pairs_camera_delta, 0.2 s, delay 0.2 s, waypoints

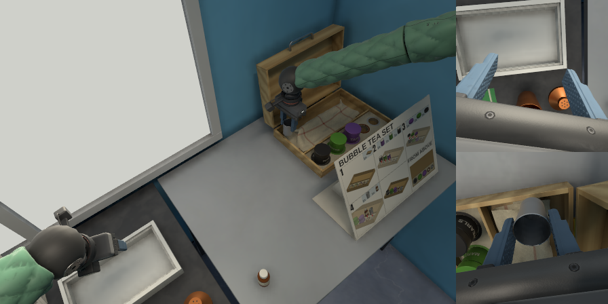R 228 -103 1126, 10 62 78, -62 -58 53, 41. L -295 239 710, -1 32 95, 95 -28 11, 81. Base. Camera 955, -10 -62 -78

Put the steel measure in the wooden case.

R: position x=+128 y=-54 z=+13 rotation rx=+1.8 ry=+12.3 rz=+15.5 grip=-10 | L: position x=+0 y=+0 z=+0 rotation rx=+0.1 ry=-0.1 rz=-0.2 | base forward=+0 left=+0 turn_left=-0.1
